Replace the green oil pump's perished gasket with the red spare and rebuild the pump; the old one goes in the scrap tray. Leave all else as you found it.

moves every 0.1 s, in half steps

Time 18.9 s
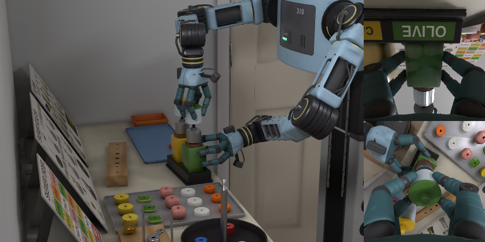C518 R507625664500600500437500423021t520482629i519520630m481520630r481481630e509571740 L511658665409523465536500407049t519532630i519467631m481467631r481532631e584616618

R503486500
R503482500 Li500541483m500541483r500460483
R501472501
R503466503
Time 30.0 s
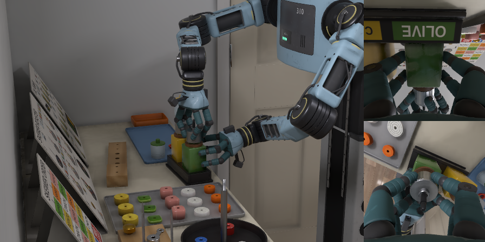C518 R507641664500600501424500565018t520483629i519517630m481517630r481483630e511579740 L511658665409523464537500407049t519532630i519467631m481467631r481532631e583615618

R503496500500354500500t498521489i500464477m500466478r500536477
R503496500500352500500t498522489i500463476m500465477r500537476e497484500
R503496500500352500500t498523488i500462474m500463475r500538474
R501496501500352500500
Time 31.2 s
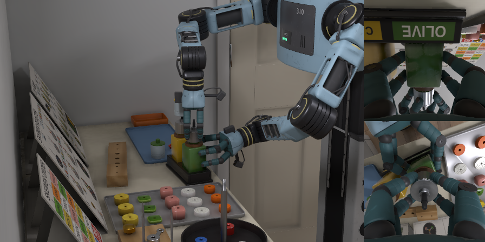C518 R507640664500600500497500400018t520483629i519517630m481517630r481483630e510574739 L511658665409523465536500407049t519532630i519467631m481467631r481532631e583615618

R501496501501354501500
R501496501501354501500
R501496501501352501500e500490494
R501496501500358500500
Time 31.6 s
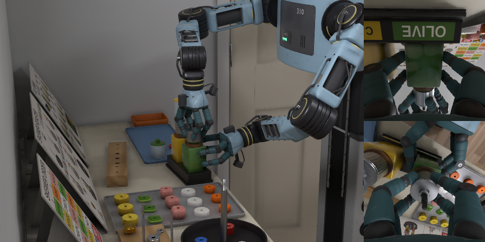C518 R507640664500600500574500433018t520483629i519517630m481517630r481483630e510573739 L511658665409523465536500407049t519532630i519467631m481467631r481532631e583615618

R501496501500396500500
R501496501500438500500
hold
Rt498521490i501464477m501466478r501536477
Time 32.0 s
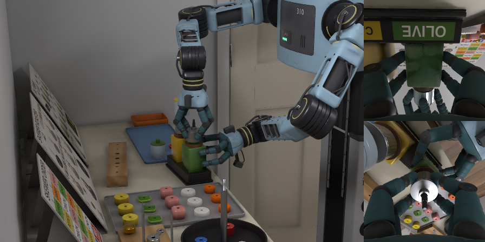C518 R507640664500600500593500463018t520483629i519517630m481517630r481483630e510572739 L511658665409523465536500407049t519532630i519467631m481467631r481532631e583615618

Rt498515494i501471485m501473486r501528485
Ri501472485m501474486r501528485
Rt499511496i501478490m501479491r501522490
R501496501500502500500t500504498i500492497m500493497r500508497
R501496501500504500500t500499500i500501500m500501500r500499500
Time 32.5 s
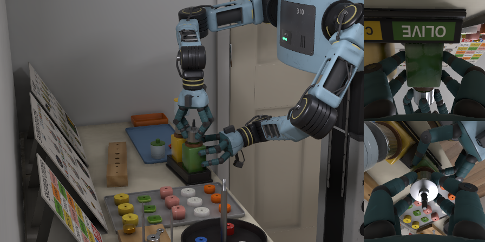C518 R507640664500600500593500464020t520482629i519519630m481518630r481482630e510572739 L511658665409523465536500407049t519532630i519467631m481467631r481532631e583615618

R501496501500508500500t500497500i500503500m500503500r500497500
R501496501500516500500t500496500i500504500m500504500r500496500
R501498501500552500500t499493501i500507500m500507500r500493500
R501498501500594500500t499493501i500507500m500508500r500492500e501504499
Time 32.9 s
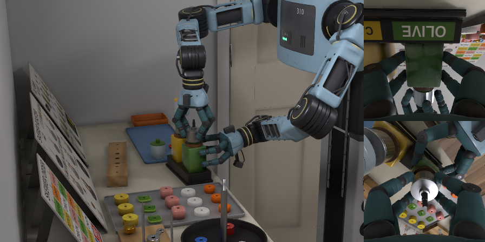C518 R507640664500600500587500451032t520476630i519524630m481524630r481476631e510572739 L511658665409523465536500407049t519532630i519467631m481467631r481532631e583615618

R501500501500626500500t499496501m500505500r500495500
R501500501500642500500i500502501m500502501e500500500
R504500501500648500500r500500501
R504500501500652500500
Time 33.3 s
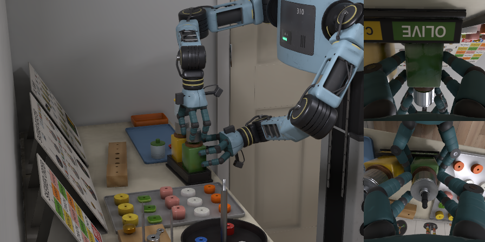C518 R507640664500600500541500409039t519473631i519528631m481527631r481472631e510573739 L511658665409523465536500407049t519532630i519467631m481467631r481532631e583615618

R501498501500652500500i500499500
R501498501500652500500
R501498501500652500500e501506501
R501498501500652500500
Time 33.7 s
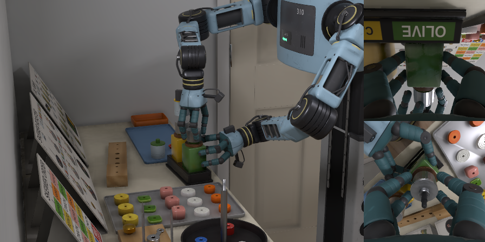C518 R507640664500600500453500412038t519473631i519527631m481527631r481473631e510574739 L511658665409523465536500407049t519532630i519467631m481467631r481532631e583615618

R501500501500652500500
R501500501500652500500
R501500501499652501500e501510501
R501498501499652501500
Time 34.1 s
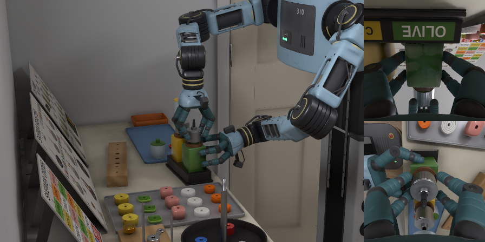C518 R507640664500600500404500472038t519473631i519527631m481527631r481473631e510576739 L511658665409523465536500407049t519532630i519467631m481467631r481532631e583615618

R501498501499652501500
R503498503500652500500e503512500
R504500501500652500500
R503500500500652500500
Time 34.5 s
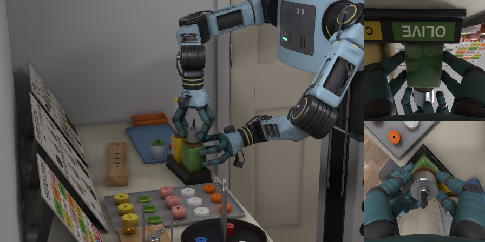C518 R507640664500600500413500550038t519473631i519527631m481527631r481473631e511577740 L511658665409523465536500407049t519532630i519467631m481467631r481532631e583615618

R503500500500652500500e503510500
R501498501500644500500
R501498501499608501500
hold
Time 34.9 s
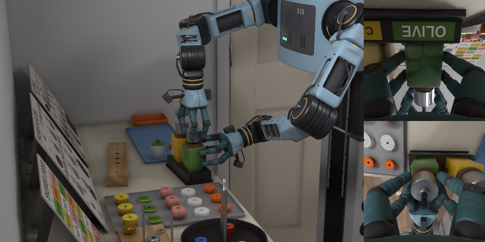C518 R507640664500600500466500594038t519473631i519527631m481527631r481473631e511579740 L511658665409523465536500407049t519532630i519467631m481467631r481532631e583615618

hold
hold
hold
hold
Rt500505501i500494500m500493500r500507500
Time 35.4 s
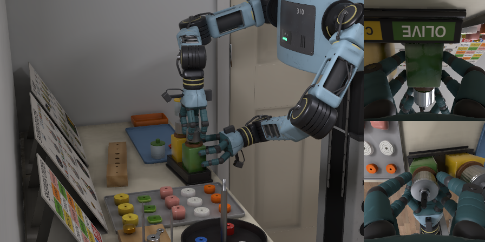C518 R507640664500600500473500596038t519473631i519527631m481527631r481473631e511579740 L511658665409523465536500407049t519532630i519467631m481467631r481532631e583615618

R501500501501496499500t500511501i500488500m500488500r500512500
R501500501501492499500t500506501i500494500m500494500r500506500
R501500501500482500500t500508497i500487496m500487496r500513496
R501500501500448500500t500517491i500472486m500471485r500529485
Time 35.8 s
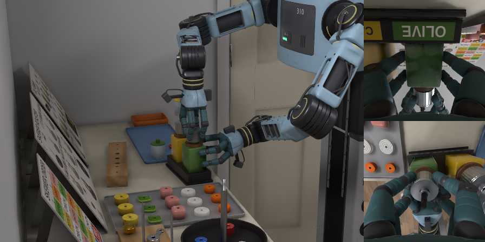C518 R507640664500600500470500595023t519480631i519520631m481520632r481480632e511579740 L511658665409523465536500407049t519532630i519467631m481467631r481532631e583615618

R501498501500408500500t500520490i500468483m500467482r500533482
R501496501500374500500t499518492m500469484e497484497
R501496501500358500500t499520491i500467481m500467481r500534480
R501496501499350501500t499522489i500463477m500463477r500538476
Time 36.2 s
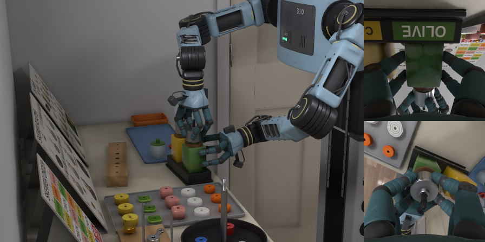C518 R507640664500600501424500566018t519483629i519518630m481518630r481482630e511578739 L511658665409523465536500407049t519532630i519467631m481467631r481532631e583615618

R501496501500348500500t499525487i500460474m500460474r500541473
R501496501500348500500e497484497
R503496500500348500500r500541472
R503496500499348499500
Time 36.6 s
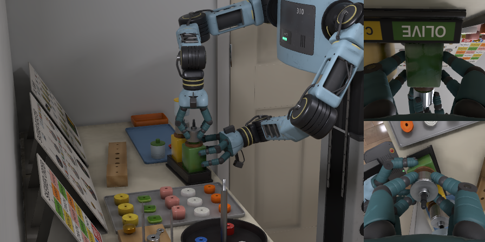C518 R507640664500600501400500491018t520483629i519517630m481517630r481482630e510576739 L511658665409523465536500407049t519532630i519467631m481467631r481532631e583615618

R503496500499348499500
R501496501500348500500e499490499
R501496501500348500500
R503496503500348500500
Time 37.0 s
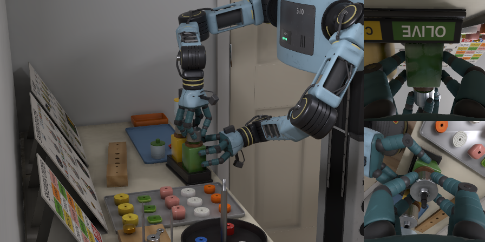C518 R507640664500600500430500429018t520483629i519517630m481517630r481482630e510575739 L511658665409523465536500407049t519532630i519467631m481467631r481532631e583615618

R503496503500348500500e499490499
R503496503500348500500
R501496501500348500500
R501496501500348500500e498488496
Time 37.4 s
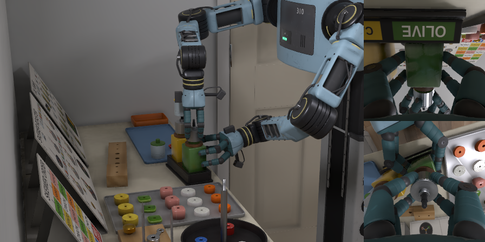C518 R507640664500600500512500401018t520483629i519517630m481517630r481482630e510573739 L511658665409523465536500407049t519532630i519467631m481467631r481532631e583615618

R501496501500348500500
R501496501501348501500
R501496501501354501500
R501496501501392501500
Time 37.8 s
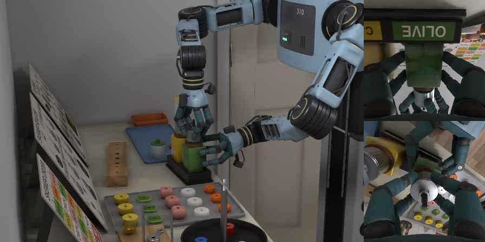C518 R507640664500600500580500439018t520483629i519517630m481517630r481482630e510572739 L511658665409523465536500407049t519532630i519467631m481467631r481532631e583615618

R501496501500436500500
hold
R501496501500490500500t498522490i501463477m501464477r501538476
Rt498516493i501470484m501471484r501531483
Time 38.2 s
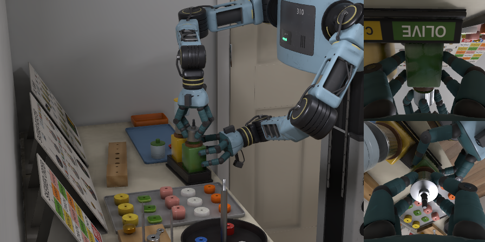C518 R507640664500600500593500463018t520483629i519517630m481517630r481482630e510572739 L511658665409523465536500407049t519532630i519467631m481467631r481532631e583615618

Rt499515494i501471485m501471485
Ri501471484r501531483
Ri501471484m501471484r501531483
hold
hold
R501494501
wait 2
R501494501500502500500t499508497i501484494m501485494r501517493
R501494501500504500500t500501500i500501500m500501500r500501500
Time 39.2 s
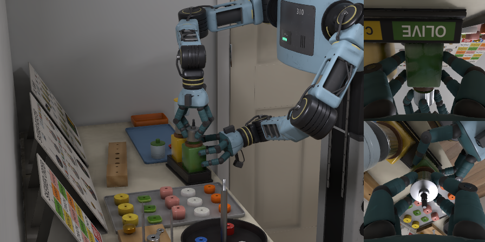C518 R507640664500600500593500464019t520482630i519518630m481517630r481482630e510572739 L511658665409523465536500407049t519532630i519467631m481467631r481532631e583615618

R501494501500508500500t500498500i500502500m500502500r500498500
R501496501500516500500t500496500i500503500m500503500r500496500
R501496501500552500500t500493500i500505500m500506500r500493500e500494497
R501498501500594500500t499492501i500506500m500507500r500492500
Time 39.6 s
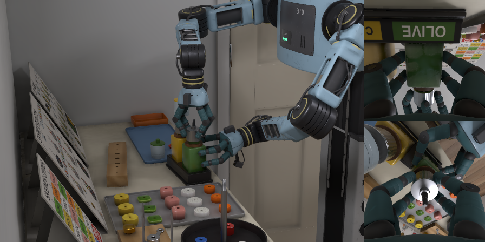C518 R507639664500600500591500459026t520479630i519522631m481521631r481478631e510572739 L511658665409523465536500407049t519532630i519467631m481467631r481532631e583615618

R501500501500626500500t499495501i500506500r500495500
R501500501500642500500i500503500m500502500r500498500
R503500503500648500500e501508499
R503500503500652500500
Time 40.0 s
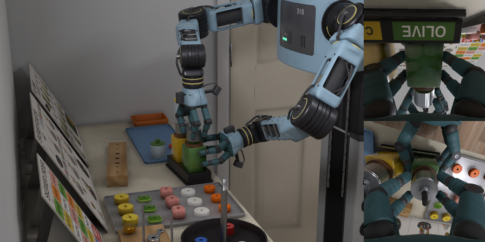C518 R507639664500600500550500413038t519473631i519527631m481527631r481473631e510573739 L511658665409523465536500407049t519532630i519467631m481467631r481532631e583615618

R503498503500652500500
R501498501500652500500e501506499
R501498501500652500500
R503500500500652500500
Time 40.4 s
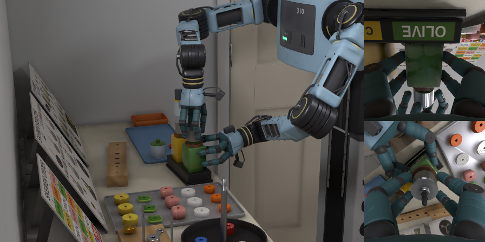C518 R507639664500600500472500404038t519473631i519527631m481527631r481473631e510573739 L511658665409523465536500407049t519532630i519467631m481467631r481532631e583615618

R503500500500652500500e501506499
R501500501500652500500
R501498501499652501500
R501498501499652501500
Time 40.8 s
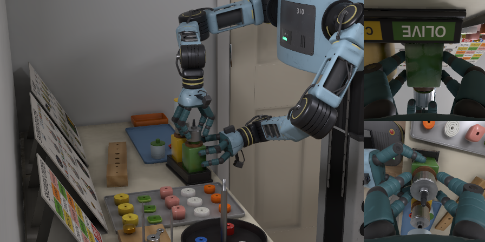C518 R507639664500600500407500463038t519473631i519527631m481527631r481473631e510575739 L511658665409523465536500407049t519532630i519467631m481467631r481532631e583615618

R501498501499652501500e501510501
R501500501500652500500
R501498501500652500500
R501498501500652500500e503510500
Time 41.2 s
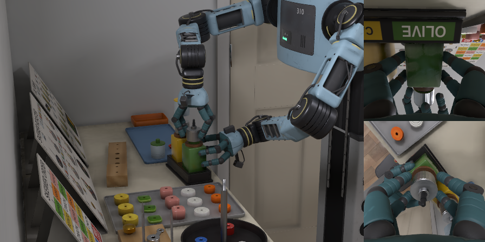C518 R507639664500600500409500541038t519473631i519527631m481527631r481473631e510577740 L511658665409523465536500407049t519532630i519467631m481467631r481532631e583615618

R501498501500652500500
R503500503500644500500
R504500501500608500500
hold
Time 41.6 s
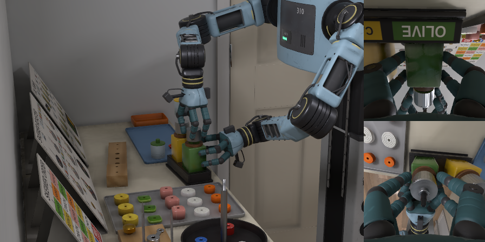C518 R507639664500600500462500592038t519473631i519527631m481527631r481473631e511579740 L511658665409523465536500407049t519532630i519467631m481467631r481532631e583615618

hold
hold
hold
hold
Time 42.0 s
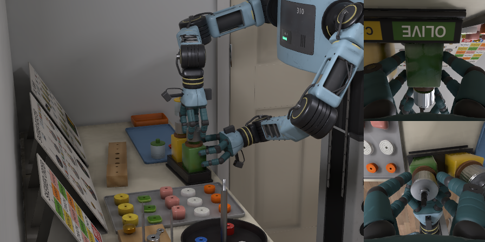C518 R507639664500600500473500596038t519473631i519527631m481527631r481473631e511579740 L511658665409523465536500407049t519532630i519467631m481467631r481532631e583615618

Rt500505500i500495500m500494500r500506500
R500500500499496501500t500512500i500489500m500488500r500512500
R500500500499492501500i500489500
R501500501500484500500t500507498i500489497m500489497r500511497
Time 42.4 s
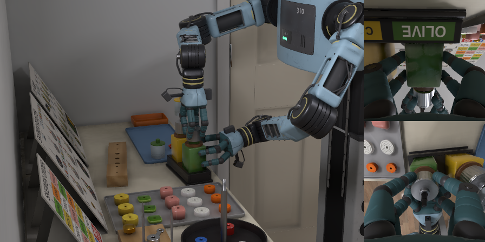C518 R507639664500600500471500596024t519480632i519521631m481521632r481480632e511579740 L511658665409523465536500407049t519532630i519467631m481467631r481532631e583615618

R501500501500448500500t500516493i500474488m500472487r500526488e497490497
R501500501500408500500t500526486i500460475m500459474r500540475
R501498501500374500500t499527485i500460474m500458472r500541473
R501496501500356500500t499525487m500460473r500540473
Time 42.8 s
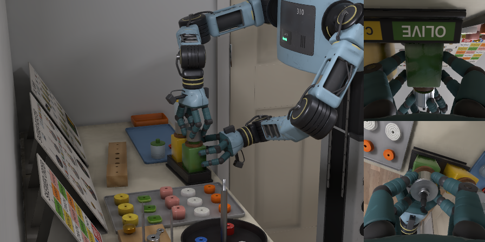C518 R507639664500600500431500573018t520484629i519518630m481518630r481482630e511578740 L511658665409523465536500407049t519532630i519467631m481467631r481532631e583615618

R501496501500350500500t498523488e497482497
R501496501499348501500
R501496501499348501500
R501496501500348500500
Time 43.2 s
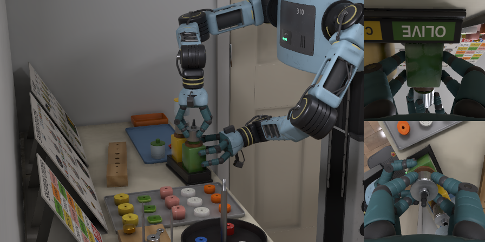C518 R507639664500600500400500501018t520484629i519518630m481518630r481482630e510576740 L511658665409523465536500407049t519532630i519467631m481467631r481532631e583615618

R501496501500348500500
R501496501500348500500e499488499
R501496501500348500500
R501496501500348500500
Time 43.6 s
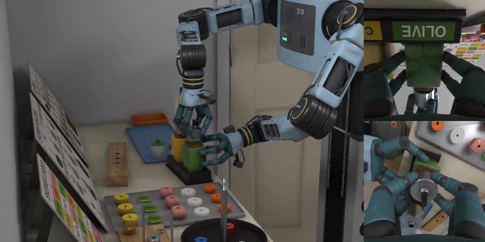C518 R507639664500600500430500429018t520484629i519518630m481518630r481482630e510574739 L511658665409523465536500407049t519532630i519467631m481467631r481532631e583615618

R501496501500348500500
R501496501500348500500e499488499
R501496501500348500500
R501496501500348500500
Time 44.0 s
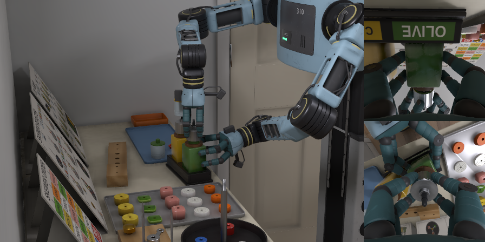C518 R507639664500600500502500400018t520484629i519518630m481518630r481482630e510573739 L511658665409523465536500407049t519532630i519467631m481467631r481532631e583615618

R501496501500348500500
R501496501500348500500e500492494
R501496501501348501500
R501496501501354501500
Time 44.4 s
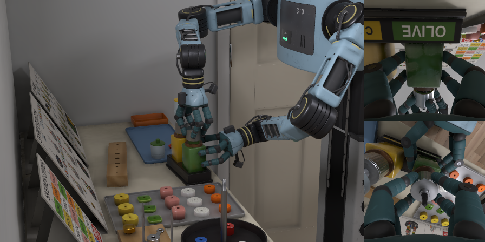C518 R507639664500600500573500432018t520484629i519518630m481518630r481482630e510572739 L511658665409523465536500407049t519532630i519467631m481467631r481532631e583615618

R501496501501392501500
R501496501500436500500
hold
hold
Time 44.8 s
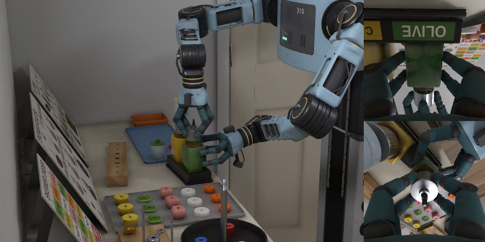C518 R507639664500600500593500463018t520484629i519518630m481518630r481482630e510572739 L511658665409523465536500407049t519532630i519467631m481467631r481532631e583615618

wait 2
Rt499518492i501469483m501468482r501532482
R501496501500504500500t500506498i500489496m500488496r500512496
R501498501500508500500t500499500i500501500m500501500r500499500
R501498501500518500500t500497500i500503500m500503500r500497500
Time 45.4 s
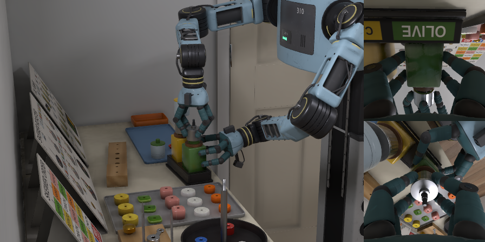C518 R507639664500600500593500462021t520482629i519519630m481519631r481481631e510572739 L511658665409523465536500407049t519532630i519467631m481467631r481532631e583615618

R501498501500552500500t499496500i500504500m500504500r500495500e500496497
R501498501500592500500t499493501i500506500m500506500r500493500
R501498501500626500500t499491501i500507500m500507500r500494500
R501498501500642500500t499495501i500504500m500504500
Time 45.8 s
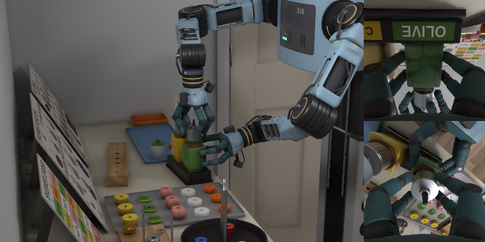C518 R507639664500600500572500431034t519475630i519526630m481526631r481474631e510572739 L511658665409523465536500407049t519532630i519467631m481467631r481532631e583615618

R501500501500650500500e501508499
R501500501500652500500
R501500501500652500500
R501498501500652500500e501506499
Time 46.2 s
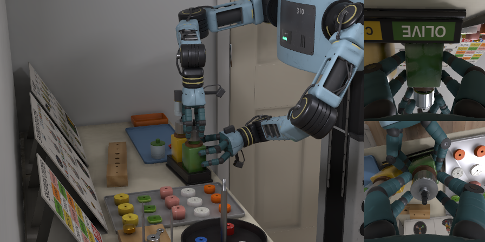C518 R507639664500600500512500401038t519473631i519527630m481527631r481473631e510573739 L511658665409523465536500407049t519532630i519467631m481467631r481532631e583615618

R501498501500652500500
R504498501500652500500
R504500501500652500500e501508501
R503500503500652500500
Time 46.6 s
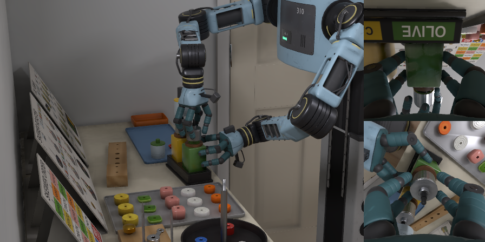C518 R507639664500600501429500430038t519473631i519527630m481527631r481473631e510574739 L511658665409523465536500407049t519532630i519467631m481467631r481532631e583615618

R501500501499652501500
R501498501499652501500i500500501e500504503
R501498501499652501500
R501498501499652501500
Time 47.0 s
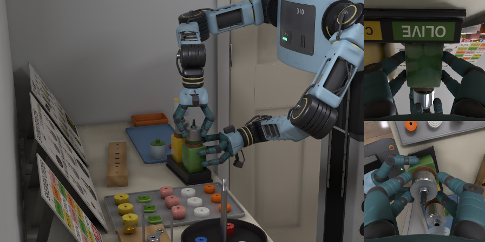C518 R507639664500600500400500502038t519473631i519527631m481527631r481473631e510575739 L511658665409523465536500407049t519532630i519467631m481467631r481532631e583615618

R501500501500652500500
R501500501500652500500e503512500
R501500501500652500500
R501498501500644500500
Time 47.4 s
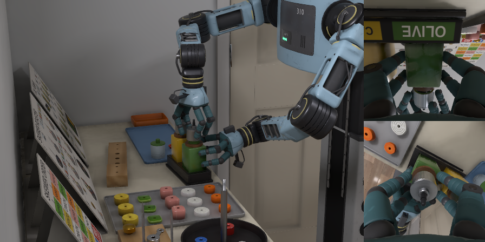C518 R507639664500600500432500574038t519473631i519527631m481527631r481473631e510577740 L511658665409523465536500407049t519532630i519467631m481467631r481532631e583615618

R503498500499606501500
R503498500499564501500 Lt500476494i500541482m500541482
hold
R501500501500510500500
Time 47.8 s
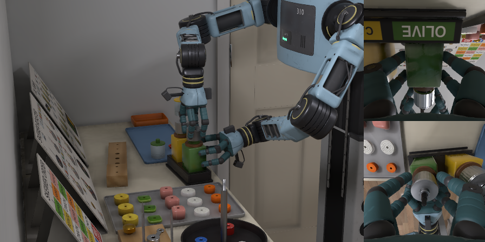C518 R507639664500600500472500596038t519473631i519527631m481527631r481473631e511579740 L511658665409523465536500407049t519532630i519467631m481467631r481532631e583615618

hold
hold
R503500503500498500500t500505500i500494499m500495500r500505500 Lt500474494i500542482m500542482r500459483
R503500503500494500500t500511500i500488499m500489500r500511500
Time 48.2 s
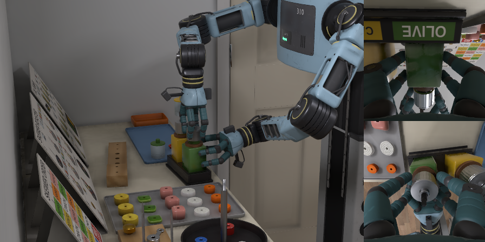C518 R507639664500600500473500596036t519474631i519526631m481526631r481473631e511579740 L511658665409523465536500407049t518532630i519467631m481467631r481532631e583615618

R503500503500492500500t500511500i500489500m500489500r500511500
R503498500500482500500t500503499i500494499m500494499r500505499
R501498501500448500500t500512494i500479491m500479491r500521491e498490496 Lt500475493i500541482m500541482r500460483
R501500501500406500500t500523488i500464479m500464479r500537479
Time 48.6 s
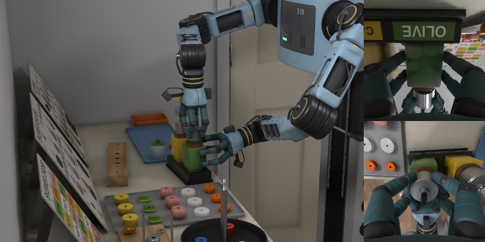C518 R507639664500600500464500593021t519481630i519518631m481519631r481480631e511579740 L511658665409523465536500407049t518532631i519467631m481467631r481532631e583615618

R501498501500374500500t500526485i500460473m500460473r500541473 Li500540483m500540483r500461484
R501496501500358500500t499525487m500462475r500539475
R501496501500352500500i500462475e497484497
R501496501500348500500
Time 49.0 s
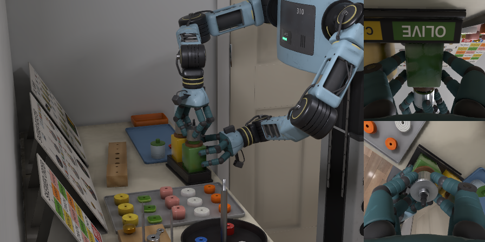C518 R507639664500600500413500549017t520483629i519517630m481517630r481482630e510577740 L511658665409523465536500407049t518532631i519467631m481467631r481532631e583615618

R501496501500348500500
R501496501500348500500
R501496501499348499500e497484500
R501496501499348499500
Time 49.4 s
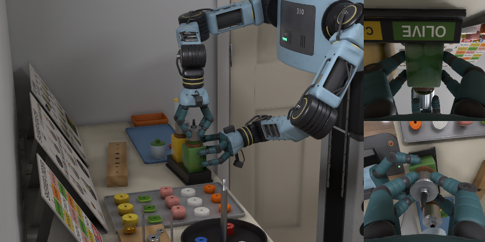C518 R507639664500600500402500482017t520483629i519517630m481517630r481482630e510575739 L511658665409523465536500407049t518532631i519467631m481467631r481532631e583615618

R501496501500348500500
R501496501500348500500
R501496501500348500500
R501496501500348500500e499488499
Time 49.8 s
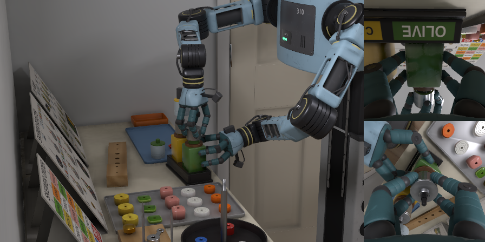C518 R507639664500600500454500411017t520483629i519517630m481517630r481482630e510573739 L511658665409523465536500407049t518532631i519467631m481467631r481532631e583615618

R501496501500348500500
R501496501500348500500
R501496501500348500500
R501496501500348500500
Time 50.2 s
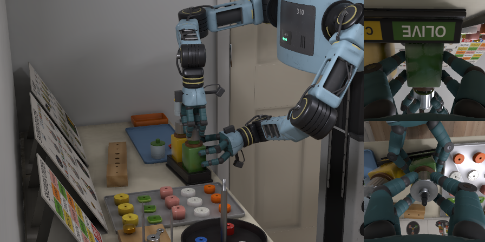C518 R507639664500600500532500405017t520483629i519517630m481517630r481482630e510572739 L511658665409523465536500407049t518532631i519467631m481467631r481532631e583615618

R501496501501348501500e500488497
R501496501501354501500
R501496501501392501500
R501496501500436500500
